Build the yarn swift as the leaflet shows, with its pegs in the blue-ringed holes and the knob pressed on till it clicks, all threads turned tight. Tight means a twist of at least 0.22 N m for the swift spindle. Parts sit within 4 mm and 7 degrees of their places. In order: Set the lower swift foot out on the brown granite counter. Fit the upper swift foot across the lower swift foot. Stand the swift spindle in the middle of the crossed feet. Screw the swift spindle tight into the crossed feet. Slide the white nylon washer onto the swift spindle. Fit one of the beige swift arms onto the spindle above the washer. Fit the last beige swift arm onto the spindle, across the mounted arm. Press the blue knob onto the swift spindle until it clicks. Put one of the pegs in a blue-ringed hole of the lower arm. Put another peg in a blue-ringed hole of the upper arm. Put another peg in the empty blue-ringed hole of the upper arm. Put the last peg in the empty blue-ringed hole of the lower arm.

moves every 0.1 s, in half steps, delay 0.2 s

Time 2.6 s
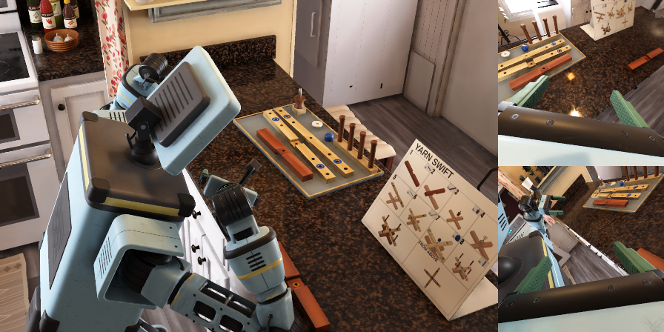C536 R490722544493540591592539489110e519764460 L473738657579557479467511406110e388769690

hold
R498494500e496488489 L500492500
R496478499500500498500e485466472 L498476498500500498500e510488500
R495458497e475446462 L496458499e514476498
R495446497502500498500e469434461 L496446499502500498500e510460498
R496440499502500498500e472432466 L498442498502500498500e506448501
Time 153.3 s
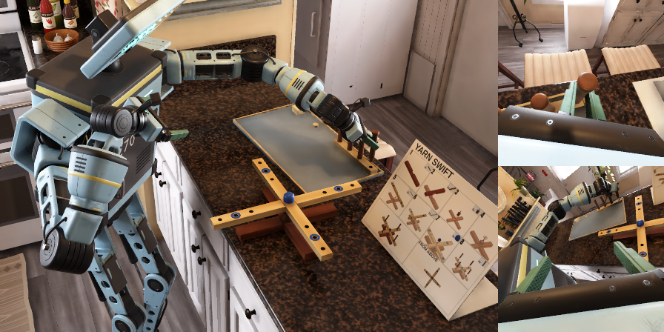C536 R453702586552540575565538434110e400739501 L608773666575566501502500400017e507723711

L454482445500536500500
L454480445500536500500
L453480443500536502500
L454480445498536502500
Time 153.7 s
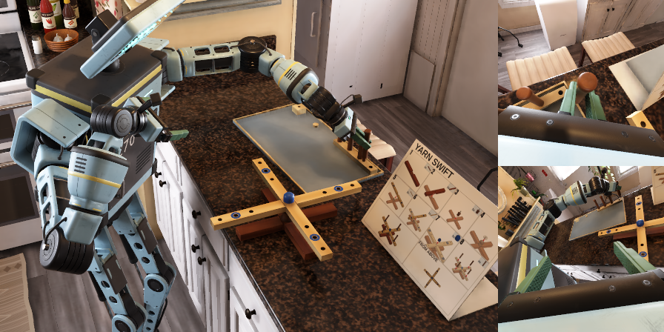C536 R453702586552540575565538434110e400739501 L600767656574566485480501402017e505719718

L454482447498534500500
L460484456500530500500e495486509
L467486465500526502500
L475488472500520500500
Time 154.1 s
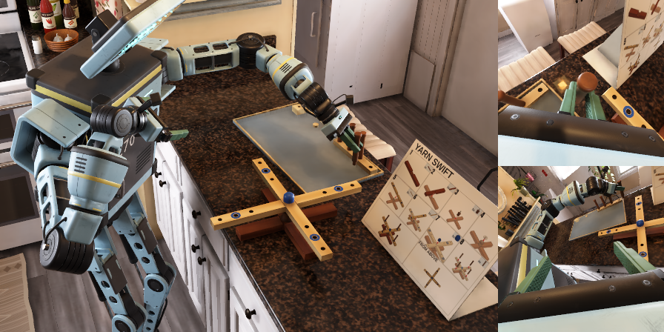C536 R453702586552540575565538434110e400739501 L589763643567565464452501412017e504717721

L483496483500512500500
L492498491
hold
hold
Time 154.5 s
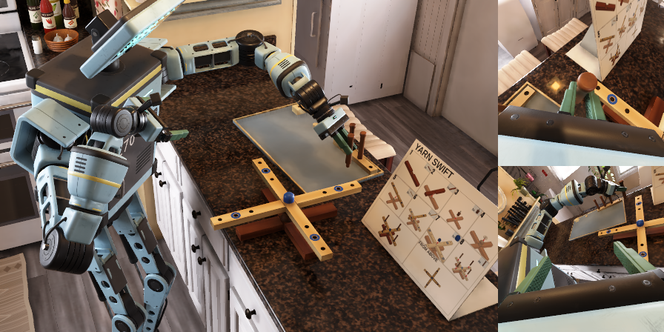C536 R453702586552540575565538434110e400739501 L583760637561566455440501420017e504715722

hold
L492500479
L484500458
L479500441500502502500
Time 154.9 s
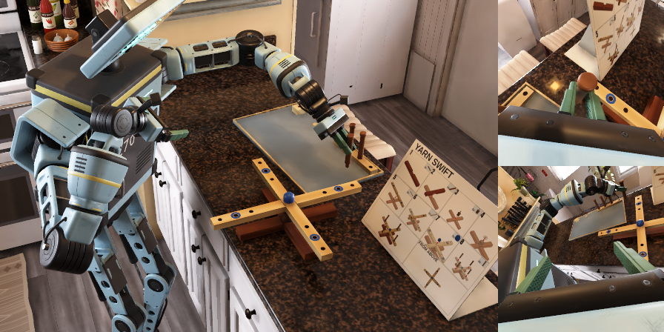C536 R453702586552540575565538434110e400739501 L583760636560566455439501420017e504715722

L476502435
L476502435
L478502443e509494460
L481502453
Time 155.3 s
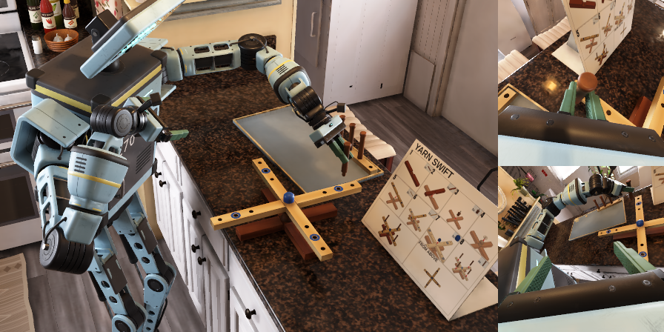C536 R453702586552540575565538434110e400739501 L578760623559566454438500421017e506715715

L485506462
L492512477
L496516491
L500512498
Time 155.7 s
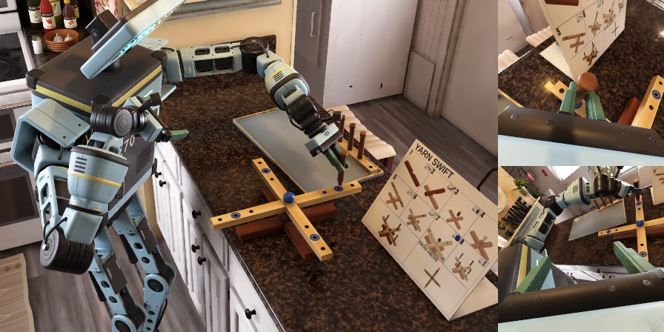C536 R453702586552540575565538434110e400739501 L574761614559566454438500421017e507715707

L500504500
hold
hold
L498502502
L498506502
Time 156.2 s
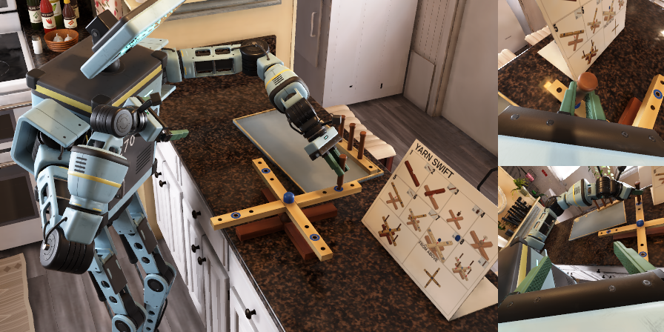C536 R453702586552540575565538434110e400739501 L574763613559566454438500421017e508716706

L498510502500500498500
L498510500
L500510500
L500510500
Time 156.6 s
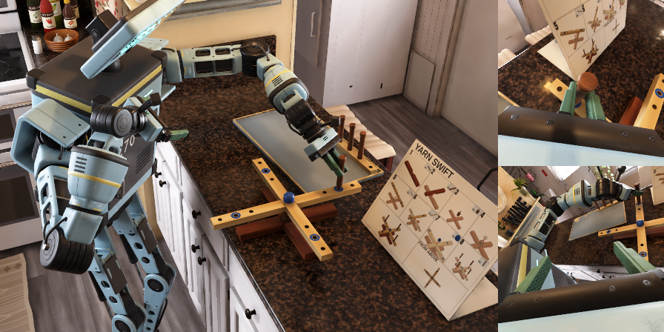C536 R453702586552540575565538434110e400739501 L574765614560566454439501421017e507717706

L500510498
L501510496
L501510496
L501510496
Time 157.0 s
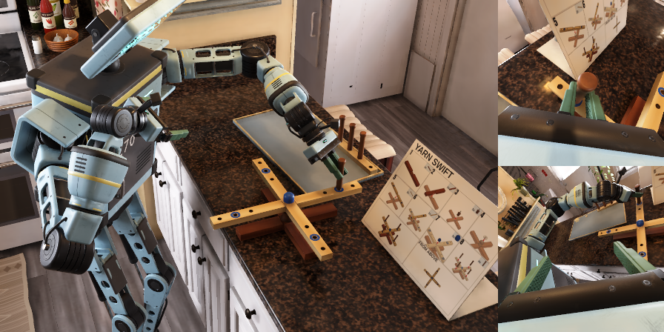C536 R453702586552540575565538434110e400739501 L574767613560566454438501421017e508718706

L502506498
L502504498
hold
L500500500
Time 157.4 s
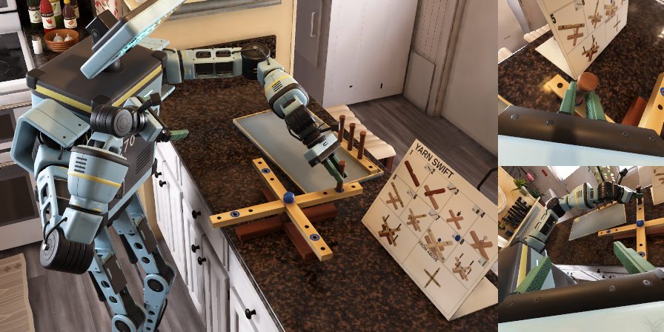C536 R453702586552540575565538434110e400739501 L574769613560566454438501421017e508719705

hold
L500500502500500500516
hold
L500500500
hold
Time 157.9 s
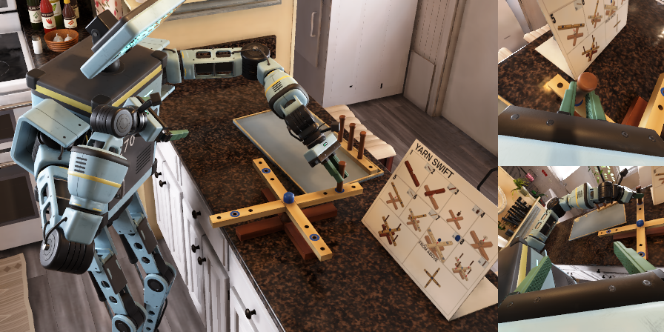C536 R453702586552540575565538434110e400739501 L574769613560566454438501421023e508719705

L494494503
L486482513
L474470525500500500503
L466460539500498500500e488472549
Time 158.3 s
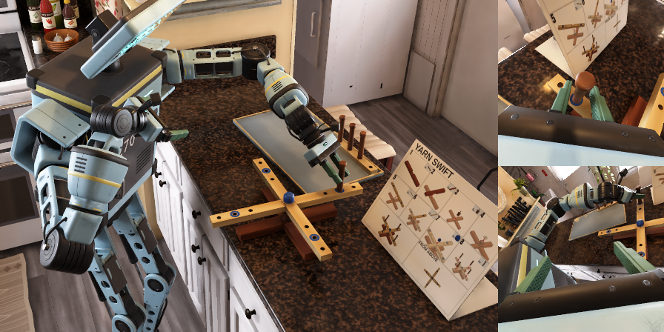C536 R453702586552540575565538434110e400739501 L574768613560566454438501421033e508719706

L480470560500488500500e486476555
L509494586500476502500e486494555
L530518600500468502500e485510551
L541522606500466502500e484512548
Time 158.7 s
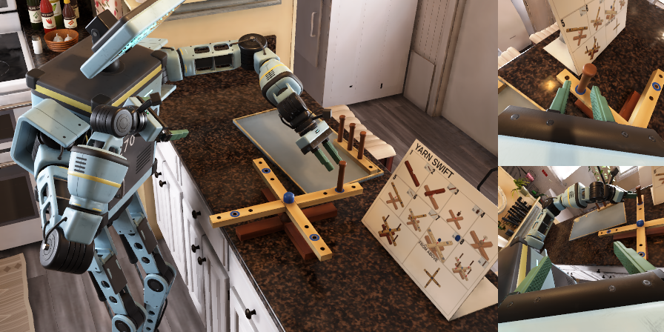C536 R453702586552540575565538434110e400738501 L568761621562565456441501419036e505715715

L543522606500466502500e485510541
L544528608500464502500e486512535
L543524606500464500500e487512531
L541522606500464500500e488510526
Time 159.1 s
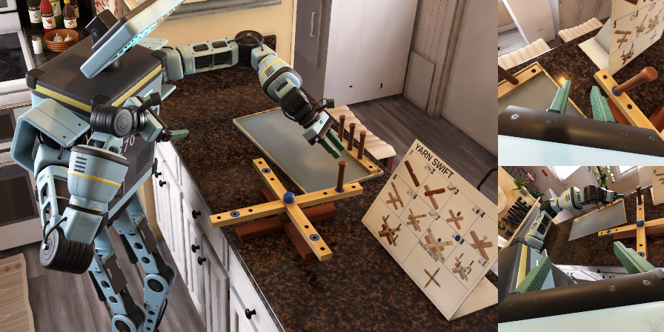C536 R453702586552540575565538434110e400739501 L576766644569567472463500407036e502717726

L538528601500466502500e492512522
L537520591500470500500e493508516
L530516576502474500500
L523510559500480500500
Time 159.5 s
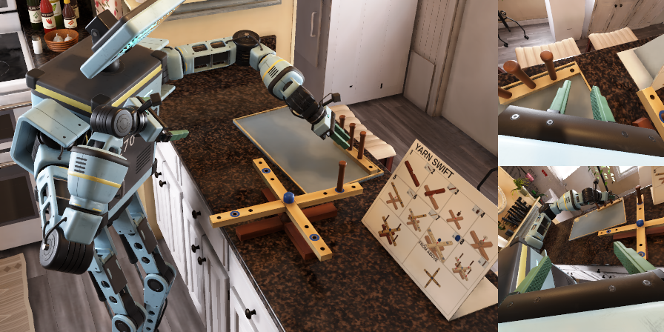C536 R453702586552540575565538434110e400739501 L585771666573567491488499401036e500719732

L513512536500488500500
L505504517
hold
hold
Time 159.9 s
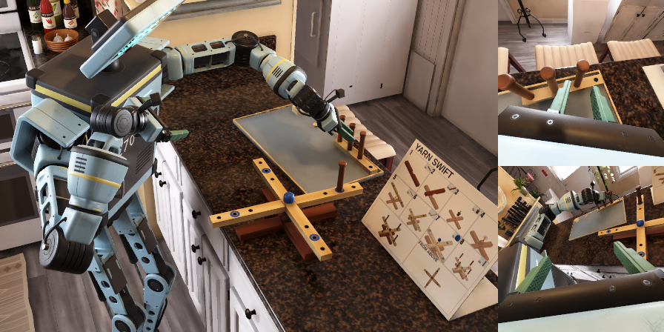C536 R453702586552540575565538434110e400739501 L590774680574567502503499400036e499721733

hold
hold
L512514498
L524530498500498502500
L532536498
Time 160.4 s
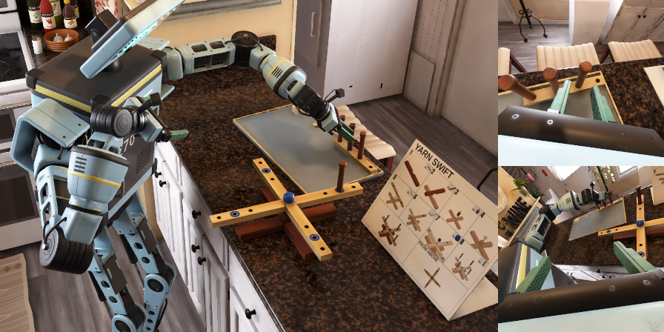C536 R453702586552540575565538434110e400739501 L590774680574567502504500400036e499721734

L535532500
L533526502
L529522501
L522514500
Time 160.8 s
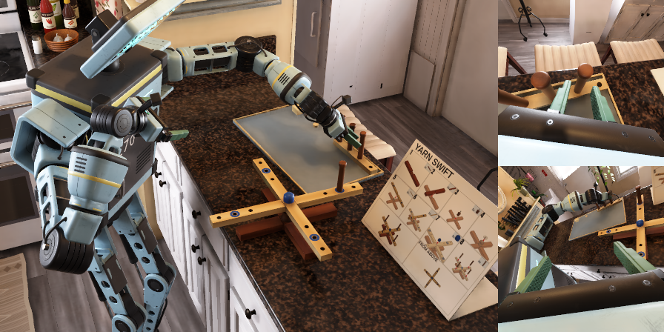C536 R453702586552540575565538434110e400739501 L597781680573568503504500400036e501724728

L514512501
L508506501
hold
hold
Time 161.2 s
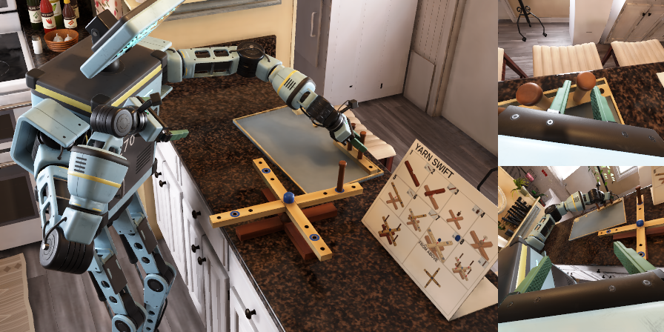C536 R453702586552540575565538434110e400739501 L602784680573568503504500400036e503726724

hold
L500500502
L499500504502500500464
L499500504
hold
